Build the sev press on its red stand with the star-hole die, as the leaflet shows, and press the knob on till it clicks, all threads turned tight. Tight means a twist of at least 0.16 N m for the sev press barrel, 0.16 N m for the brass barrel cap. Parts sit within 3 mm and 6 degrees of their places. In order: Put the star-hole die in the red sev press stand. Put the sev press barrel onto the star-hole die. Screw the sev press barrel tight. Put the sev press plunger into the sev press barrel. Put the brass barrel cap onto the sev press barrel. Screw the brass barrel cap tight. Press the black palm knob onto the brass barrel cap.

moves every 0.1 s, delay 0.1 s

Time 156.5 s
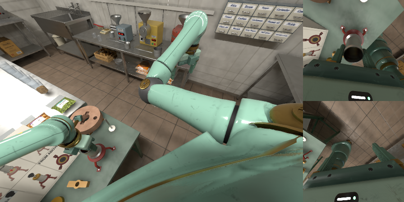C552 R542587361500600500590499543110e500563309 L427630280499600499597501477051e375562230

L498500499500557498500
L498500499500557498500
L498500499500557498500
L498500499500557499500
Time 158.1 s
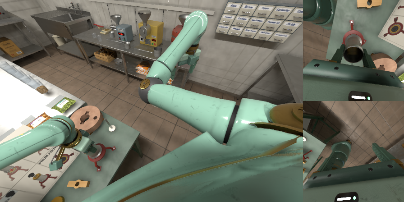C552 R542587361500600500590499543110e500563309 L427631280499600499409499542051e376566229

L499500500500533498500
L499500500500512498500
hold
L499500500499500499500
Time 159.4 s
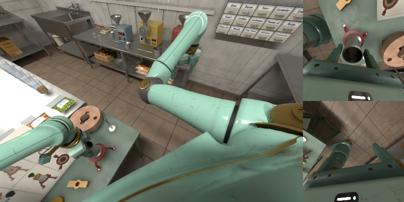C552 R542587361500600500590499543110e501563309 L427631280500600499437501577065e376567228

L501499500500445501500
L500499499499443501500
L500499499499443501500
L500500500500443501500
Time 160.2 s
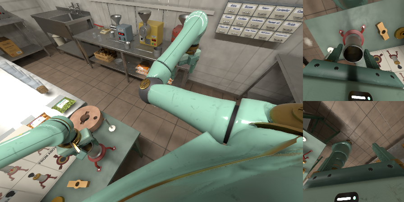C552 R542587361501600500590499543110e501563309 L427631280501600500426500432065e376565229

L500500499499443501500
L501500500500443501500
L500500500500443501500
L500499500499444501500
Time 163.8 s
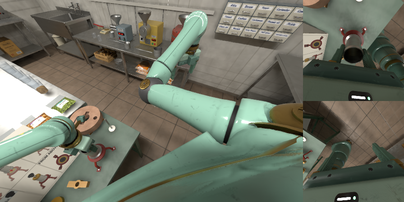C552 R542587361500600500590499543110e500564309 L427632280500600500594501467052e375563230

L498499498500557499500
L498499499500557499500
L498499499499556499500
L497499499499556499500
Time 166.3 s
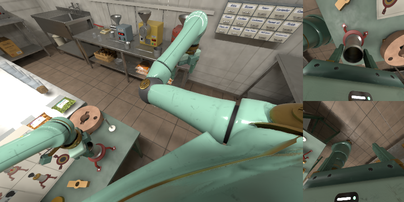C552 R542587361500600500590499543110e501563309 L427632280500600500441500581065e376567227

hold
L500500500500496500500
L500500500500477500500
L500500499499456500500
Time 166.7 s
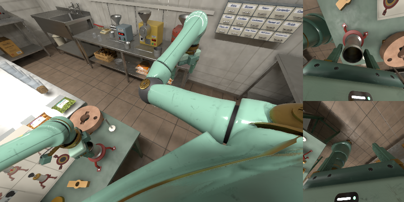C552 R542587361501600500590499543110e501563309 L427632280500600500436500577065e376567227

L500499499499445501500
L501499500499443501500
L501499500499443501500
L501500500500444501500
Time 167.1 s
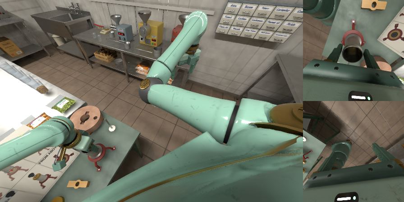C552 R542587361501600500590499543110e501564309 L427632280500600500400500509065e376566228

L501500500500444501500
L500500499500443500500
L500499499499443500500
L500499500499443501500
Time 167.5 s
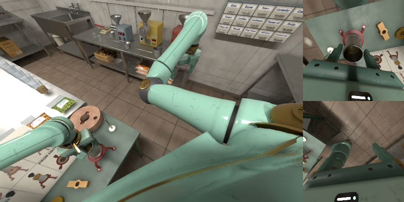C552 R542587361501600500590499543110e501563309 L427632280501600500427501432065e376565228

L500500500499444501500
L500500500499444501500
L500499500499443501500
L501499500500443501500
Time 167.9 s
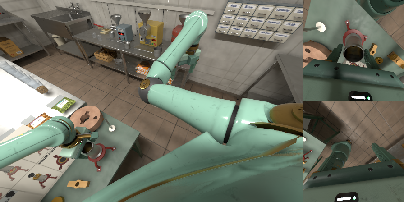C552 R542587361501600500590499543110e501563309 L427632280500600499501499400065e376564229

L501500499500443500500
L500500499499443500500
L500500499499444501500
L500499500499444501500
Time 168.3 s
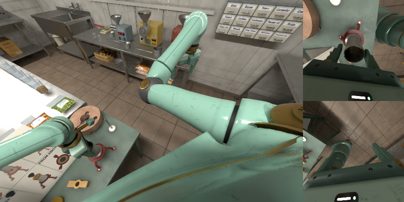C552 R542587361501600500590499543110e501563309 L427632280500600500581500442065e375563229

L501499500500443500500
L500499500500443500500
L500500499499444501500
L500500500499444501500
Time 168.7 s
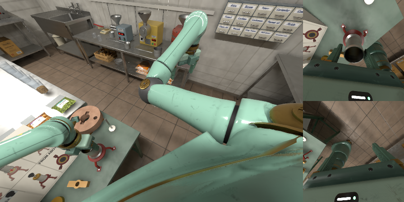C552 R542587361501600500590499543110e501564309 L427632280500600500599500511065e375562229

L501500500499443501500
L500499500500443500500
L500499500500443500500
L500499499499447500500
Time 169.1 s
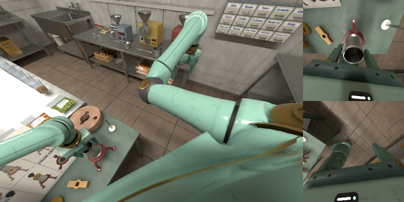C552 R542587361501600500590499543110e501563309 L427632280500600500558500581065e375561230

L501500499499467500500
L501500500500488500500
hold
L500499499500500500494
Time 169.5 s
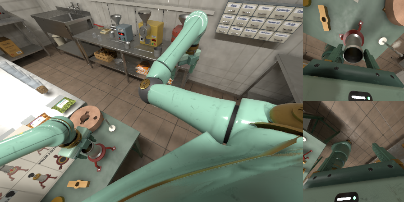C552 R542587361501600500590499543110e501563309 L427632280501600500521500598065e375561230

L500500499
L500500500500500501494
hold
L500499500500501500494
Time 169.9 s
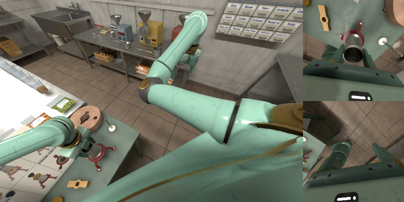C552 R542587361501600500590499543110e501563309 L427632280500600500521500598053e375561230

hold
L500499500500504500500
L500500500500523500500
L500500499500544500494e501505498
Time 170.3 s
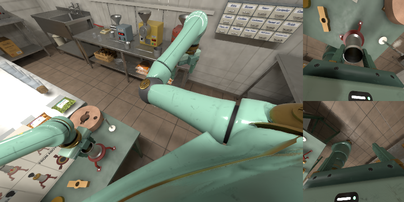C552 R542587361501600500590499543110e501563309 L427632280500600500528500596052e375561230

L500500499500554499500
L500500499500556499500
L500500499501557499500
L500500499501557499500
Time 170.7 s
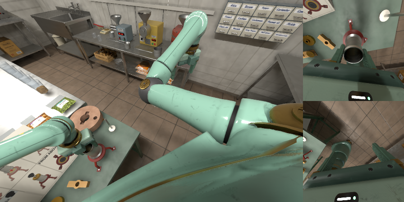C552 R542587361500600500590499543110e501563309 L427632280500600499588500548052e375563230

L499500499501557499500
L499500498501557499500
L499500498501556498500
L498500498500556499500
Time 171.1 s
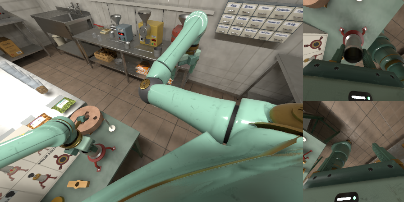C552 R542587361500600500590499543110e500564309 L427632280500600500594500467052e375564230

L498500499500557499500
L498500499500557499500
L498500499500556499500
L497500499499556500500
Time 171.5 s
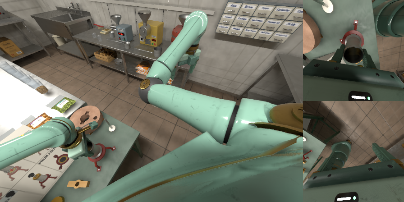C552 R542587361500600500590499543110e501564309 L427632280501600501529500404051e375565229

L497500499500557500500
L497500500500557500500
L497500500500556500500
L497500500501556500500
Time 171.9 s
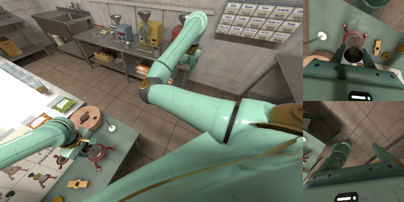C552 R542587361500600500590499543110e500564309 L427632280501600500449500414051e376565229

L497500500501557500500
L497500501501557500500
L498500501501556499500
L498500501501556499500
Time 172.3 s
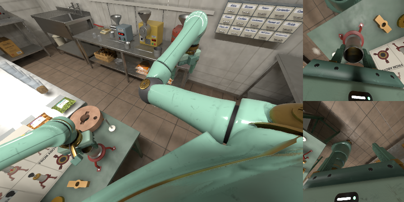C552 R542587361500600500590499543110e501564309 L427632280500600499404500471051e376566229

L498500501501557499500
L498500501501555498500
L499500501501542498500
L498500499500527498500
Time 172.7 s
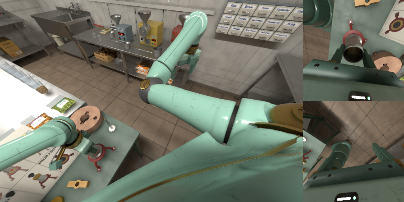C552 R542587361500600500590499543110e500564309 L427633280500600499412500547052e376566229

L498499499500513499500
hold
hold
L498499500500501499513
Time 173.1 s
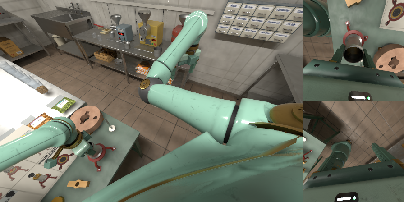C552 R542587361500600500590499543110e501564309 L427633280499600500420500561052e376567228

hold
hold
L501500499
L501499499500499500500
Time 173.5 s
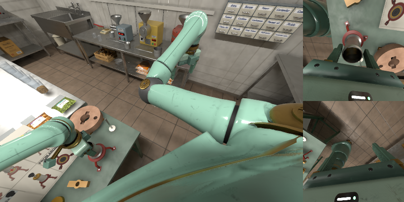C552 R542587361501600500590499543110e501564309 L427632280500600500421500561065e376567228

L501495500500496500500
L500488500500493500500
L500479500500488500500
L501472502500484500496
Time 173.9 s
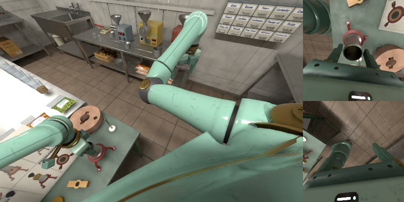C552 R542587361501600500590499543110e501564309 L427629280500600500417500555065e376565228

L502474509500482500500
L503480519499482500494
L504489532499478500500
L506496544500474500494
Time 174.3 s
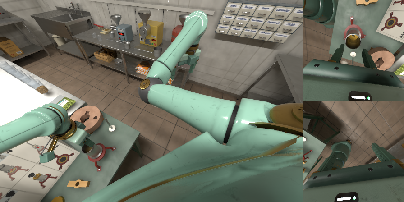C552 R542587361501600501590499543110e501564309 L428619288500600500404500526054e376559236

L507502549500472501500
L507507549500471501494
L506512548501471501500
L506516546501471500500
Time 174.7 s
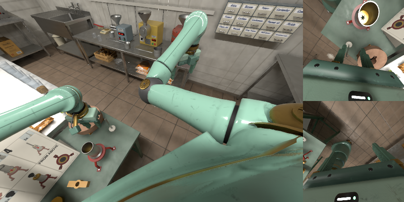C552 R542587361501600501590499543110e501564309 L430621306500600499401500490042e383559247

L504517536501476500500
L503515524501483501500
L502512512501490501500
L501508505501495500497
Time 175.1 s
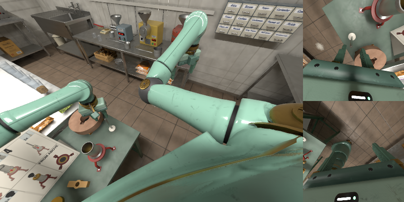C552 R542587361501600500590499543110e501564309 L432627319500600499409499459042e393562258

L500505501501497500500
hold
L500501500
hold
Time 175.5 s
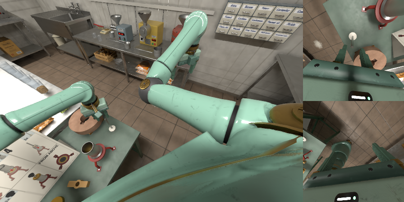C552 R542587361501600500590499543110e501564309 L432629320500600500410500456039e394563259

hold
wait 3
L502510501500500500494
L503520502
L503524501500500500494
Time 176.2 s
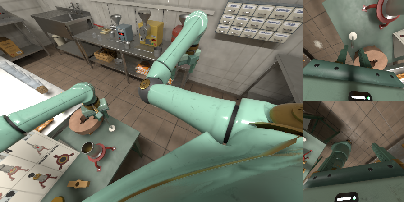C552 R542587361501600500590499543110e501564309 L433633321500600500410500456033e396566259

L501522500
L500517499500500500497
L500511500
L500506500
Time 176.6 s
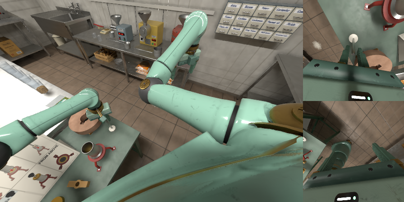C552 R542587361501600500590499543110e501564309 L433641321500600499410500456024e398570259

L500503500
hold
hold
L500499499500500500494
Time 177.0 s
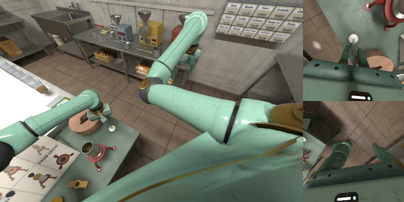C552 R542587361501600500590499543110e501564309 L433642321500600500410500456024e398570259

hold
L500499500500500500494
hold
L500500500501500500496
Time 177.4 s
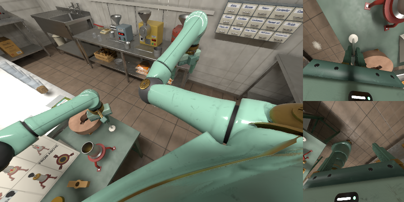C552 R542587361501600500590499543110e501564309 L433642321500600500410500456012e398570259

hold
L500500499500500500497
hold
hold
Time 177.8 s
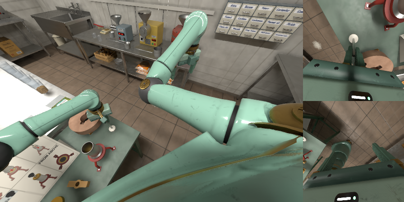C552 R542587361500600500590499543110e501564309 L433642321500600500410500456010e398570258

hold
L500494500500497500500
L501487499500493500500
L504471498500486500500
L507457495500479500500
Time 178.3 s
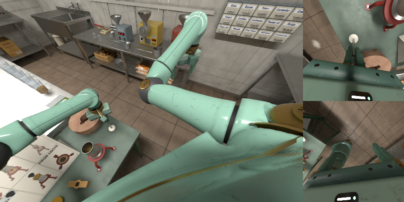C552 R542587361501600500590499543110e501563309 L433638321500600500414500450009e396567259

L508449491500476500500
L509450486499475500500
L510452481499474500500
L510454477499474500500
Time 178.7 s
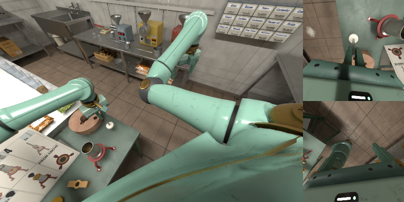C552 R542587361500600500590499543110e501564309 L437618316500600500436500423009e391554258

L510456473499475500500
L509458469499475500500
L507462465499474500500
L505466461499474500500
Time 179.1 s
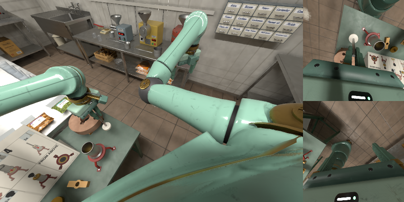C552 R542587361500600500590499543110e501563309 L440602306500600501464500407009e386543256

L502470458499475500500
L497475457499476500500
L489484461499478500500
L482493469499481500500
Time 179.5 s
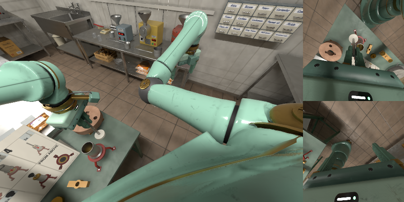C552 R542587361500600500590499543110e501564309 L440590289499600501500501400009e380530247

L478500480499483499500
L477505489499486499500
L481506495499490500500
L486505498499493501500
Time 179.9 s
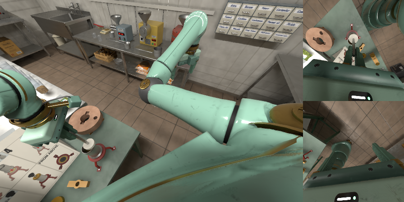C552 R542587361500600500590499543110e501564309 L431589280500600501525501403009e374528235

L492503500500495501500
L496501500500497500500
hold
hold
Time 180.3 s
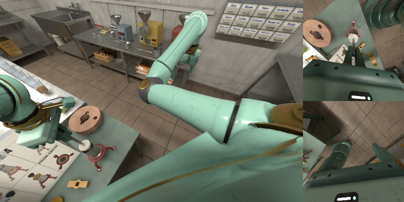C552 R542587361500600500590499543110e501563309 L427591280500600500533500406009e372529231

L500499500
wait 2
L499503499
L499507499500500501500
L499508498
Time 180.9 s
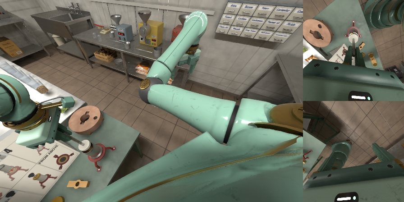C552 R542587361501600500590499543110e501564309 L427592280500600500533500406009e372529231

L500508498
L500507499
L500507499
L500507500
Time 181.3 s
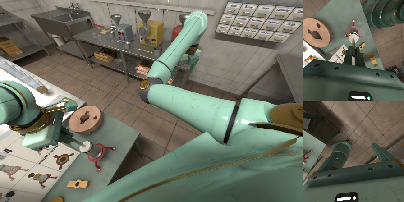C552 R542587361501600500590499543110e501564309 L426595280499600500533500406009e372532232

L500507500
hold
hold
L500499500501500501500
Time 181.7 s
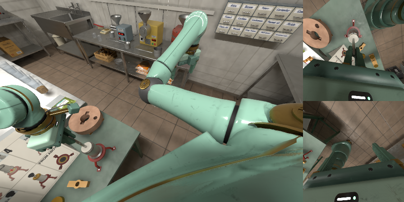C552 R542587361501600500590499543110e501564309 L426598280499600500533500406009e372533232

hold
hold
L499513500
L499526499
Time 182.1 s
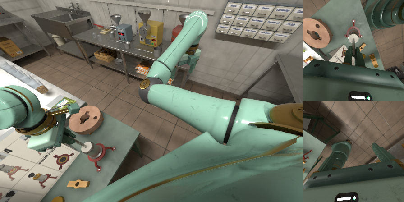C552 R542587361500600500590499543110e501564309 L426598280499600500533501406009e372533232

L499532499
L499531500
L499529499
L499525499
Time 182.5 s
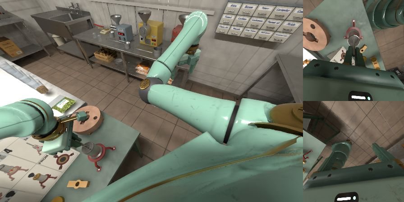C552 R542587361501600500590499543110e501564309 L426610280499600501533501406010e372541232

L499518500
L499511500
L499505499
L500503499500500501520
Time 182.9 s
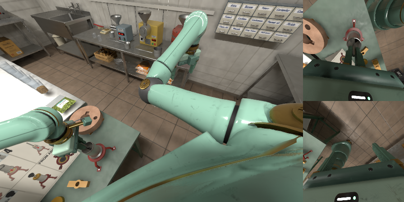C552 R542587361500600500590499543110e501564309 L426619280500600501533501406010e373546233

hold
hold
hold
L500499500
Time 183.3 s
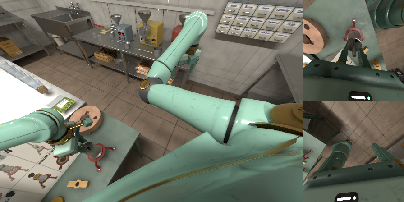C552 R542587361501600500590499543110e501564309 L426619280499600501533501406030e373547233

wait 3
L500497499
L500492499
L501480500
L501469500499500499500
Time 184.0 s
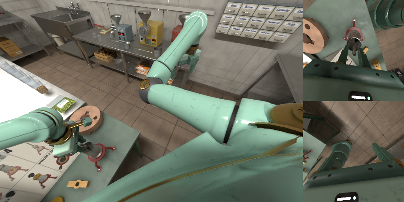C552 R542587361501600500590499543110e501564309 L426617280499600501533501406030e373544233

L501465500
L501469500
L501480500
L500491500
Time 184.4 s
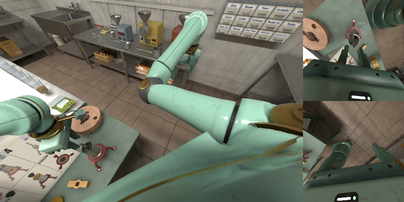C552 R542587361501600500590499543110e501564309 L426605280499600500533500406030e372538232

L500497500
hold
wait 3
L500500499
hold
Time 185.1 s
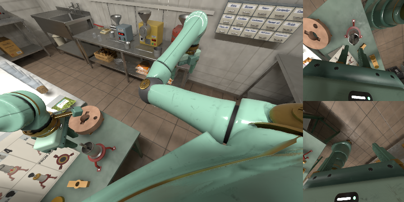C552 R542587361501600500590499543110e501564309 L426602280499600500533500406030e372536232

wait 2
B499501500
B497506500
B493513501
B488520501
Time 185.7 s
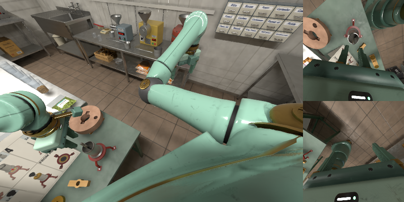C552 R542587361500600500590500543110e501563309 L426602279499600500533500406030e372536232

B485526501
B482532502
B480536502
L500500499 B478538502
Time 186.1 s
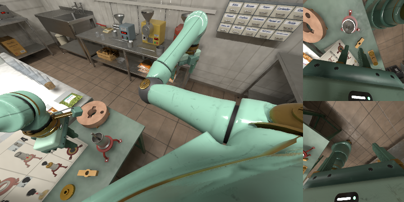C552 R542587361500600500590500543110e502563311 L426602280499600500533500406030e373536234

B477540503
B477540503
B478539502
B479537502
